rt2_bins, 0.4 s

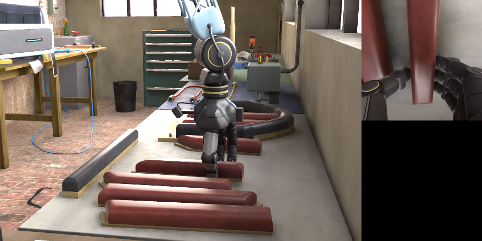R 665 179 36, 0 4 -100, -12 99 4, 40, tips 0 -31 174, 30 31 177, 0 32 177, -30 34 177. Camera 1007 -845 394, -38 90 -22, 92 39 0

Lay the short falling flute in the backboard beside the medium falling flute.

0 116 141 173 128 129 107 214 128 128 128 128 126 128 128 127 128 128 128 128
